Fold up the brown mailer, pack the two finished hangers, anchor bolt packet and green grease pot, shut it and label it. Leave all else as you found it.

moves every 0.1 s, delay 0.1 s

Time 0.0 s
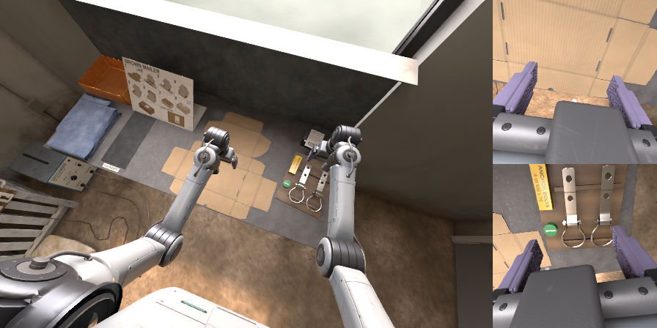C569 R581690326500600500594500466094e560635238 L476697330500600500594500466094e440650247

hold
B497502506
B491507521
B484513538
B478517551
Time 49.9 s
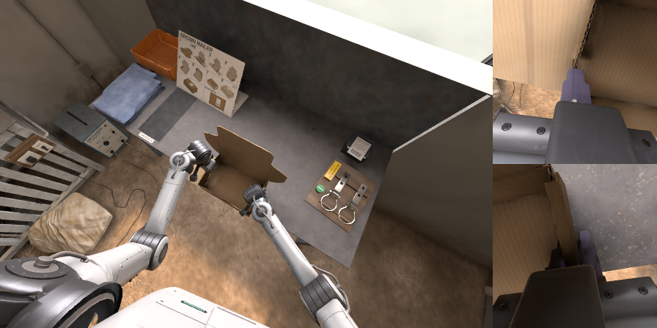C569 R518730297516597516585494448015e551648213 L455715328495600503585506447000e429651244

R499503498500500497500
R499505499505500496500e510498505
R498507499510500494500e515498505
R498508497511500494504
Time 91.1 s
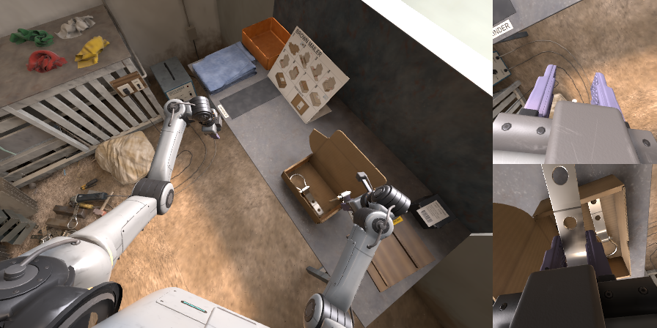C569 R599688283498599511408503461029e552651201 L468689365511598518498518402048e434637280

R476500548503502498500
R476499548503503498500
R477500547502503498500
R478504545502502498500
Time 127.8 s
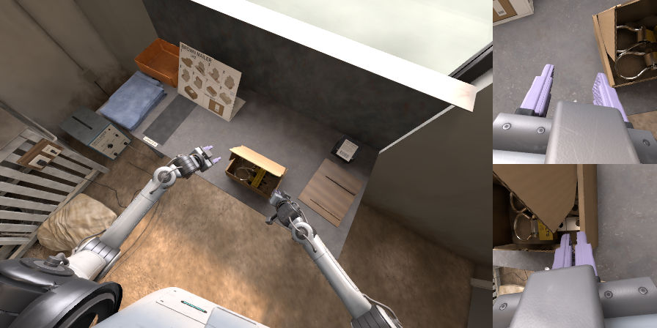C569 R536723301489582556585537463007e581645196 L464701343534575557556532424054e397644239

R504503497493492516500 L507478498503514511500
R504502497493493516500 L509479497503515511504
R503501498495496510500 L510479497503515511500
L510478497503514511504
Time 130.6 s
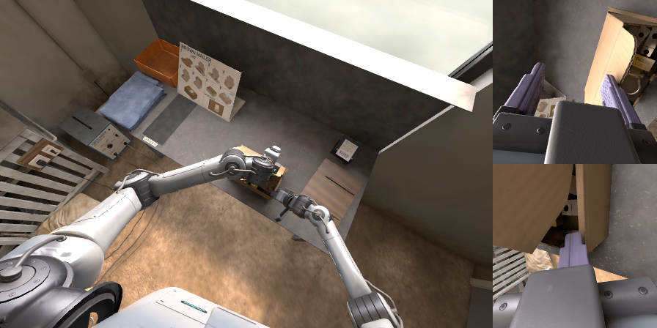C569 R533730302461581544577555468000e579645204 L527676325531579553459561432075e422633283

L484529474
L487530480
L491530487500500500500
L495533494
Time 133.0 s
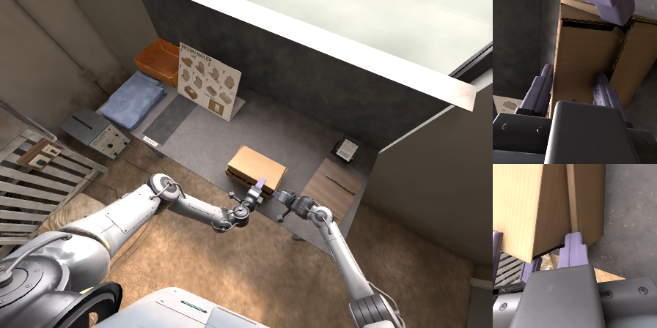C569 R536731301460581544577556468000e580644203 L520723313544551574474586456054e436635282

L498500496484500509505
L498500495484500509500
L498499494485500509504
L497499494485500509500
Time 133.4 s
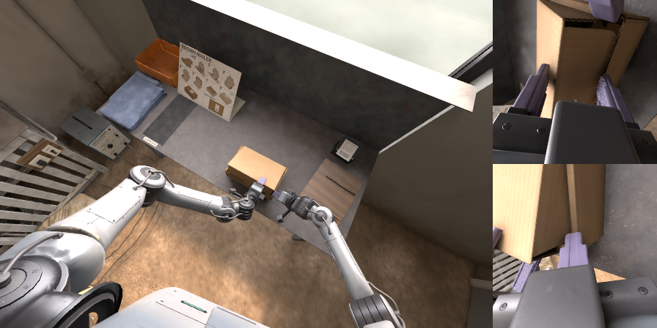C569 R536731301460581544577556468000e580645203 L519723311535572560464569438065e427631286

L497500494485500508500
L496506493488500506500
L495515492492501505500
L495522493497501502500
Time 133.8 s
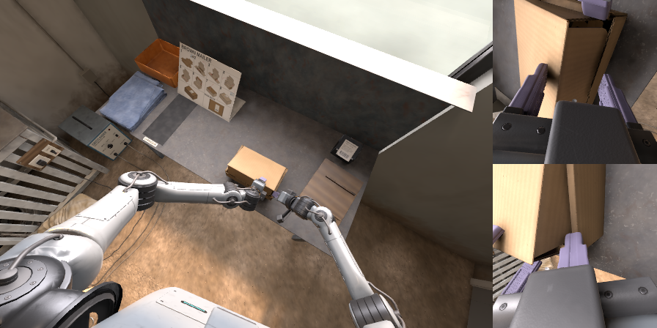C569 R535731301460581543577555468000e580645203 L518723309526586544457551425069e423634283

L497522495501500500500
L498522496
L498520497501500499500
L499515498
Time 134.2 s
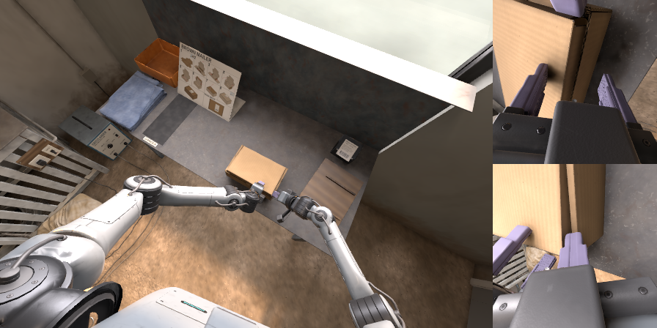C569 R536731301460581544577556468000e580645203 L516732307525587543456549425069e426636280

L499512499
hold
R501501500 L500500499
R510486499500499496500 L499489499e495496506
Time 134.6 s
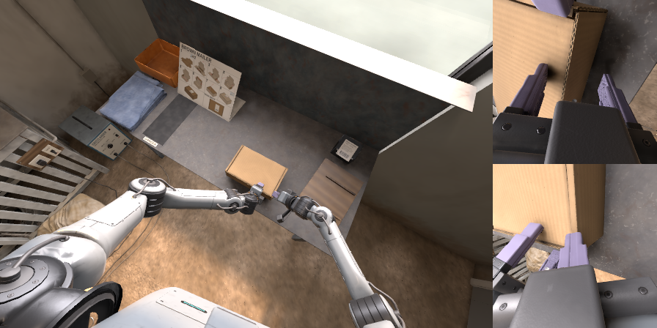C569 R536731301460581544577556468000e580645203 L516737307526586544457551425069e428637279

R519470499501498492510 L499475500e489493510
R524468502502496488507 L502467503500500500503
R525476505502495485509e520489501 L501468504500501500500
R524480506503494484500 L499470508501502499500
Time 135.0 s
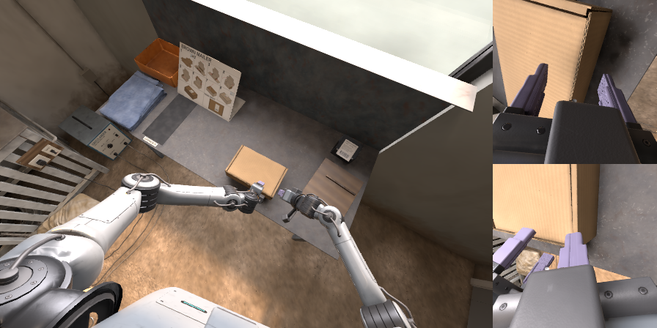C569 R543721301468584544584547471000e587642200 L516727307526587543456550425068e424634282

R525480507503494484503 L499472513502504498500
R526481507502495484500 L499474517502507498500
R526480507503495483507 L500475521502508498500
R525480507503494483500 L500476523502508498500
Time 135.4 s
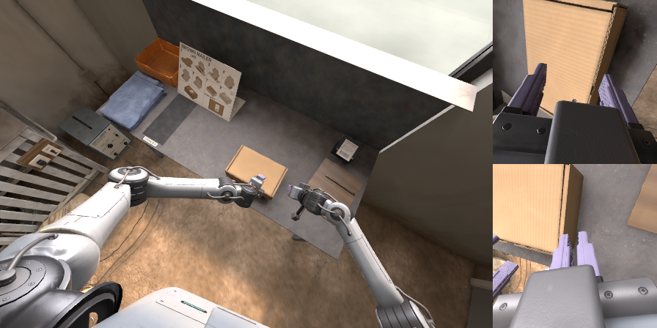C569 R554712304486588545595526480011e594637202 L516715312530585543452553430071e417630286

R525480506502494483503 L499477522502508497500
R525479507503495484500 L499477522502508497500
R525479507503495484504 L499477522502508498500
R526479507502495483500 L500477521502508497500
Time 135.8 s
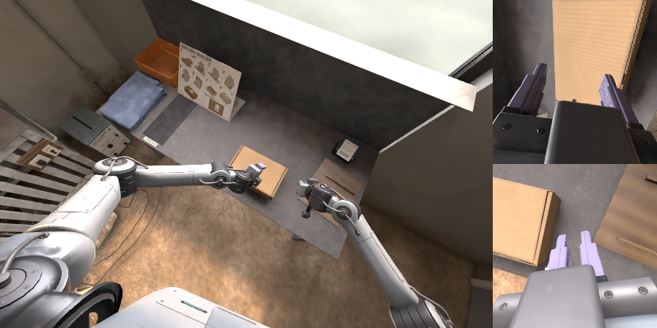C569 R565702307504587549599501490017e600633203 L515704322539582542446557438071e412624291

R525479508503495483503 L499476522503508497500
R524479507503494484500 L498476522503508497500
R525478506503495484503e518480507 L499476521502508497500
R525478507503495483500 L499477522502508498500
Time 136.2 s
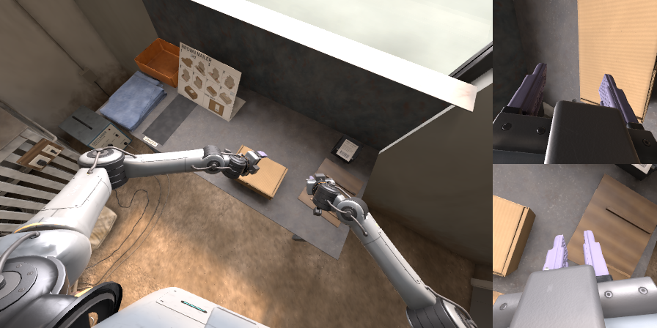C569 R576693310522582553597476498024e607627205 L515693331547579540442562447071e407617294

R525478508503495483504 L499476522502508498500
R525478507503495483500 L499476521502508497500e494483509
R525478507503494483503 L499477521502508497500
R524477508503494484500 L498477522502508498500
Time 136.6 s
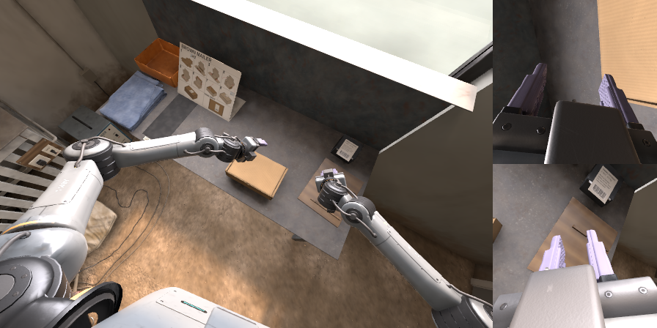C569 R588683313537572559588452503031e614617209 L515683341555576536438566457071e404610298

R524477508503495484503 L499477521503508497500
R524477507503495483500 L499476521503508497500
R522479506502495484500 L499478520502507498500
R514487504501497491500 L499486513501504499500
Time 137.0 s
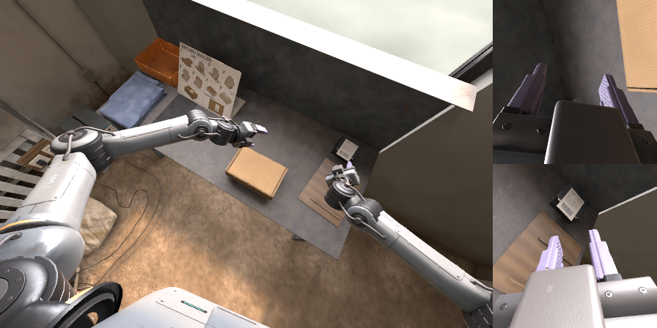C569 R598673316548558565572431508037e621604214 L514672350562572531436570467071e403604301

R505496501501499497500
hold
hold
B499500502
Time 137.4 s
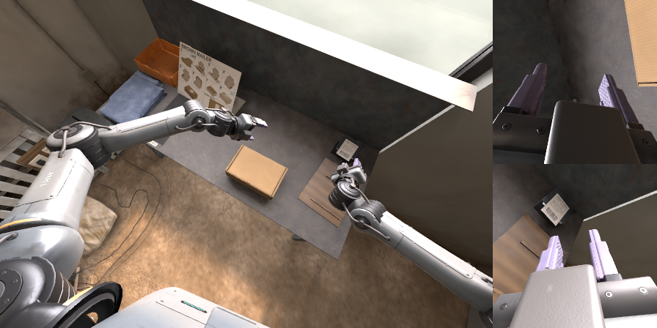C569 R602669317551553568566425509037e622600215 L514669353564571530436570470071e403603302

B494498511
B485495527
R499501499 B478493539
B477493539
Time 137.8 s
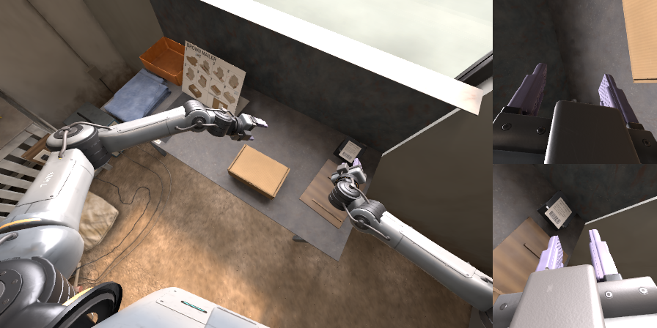C568 R602669317551553568566425509037e622600215 L514669353564571530436571470071e403603302

B484495527
L502499501
hold
hold
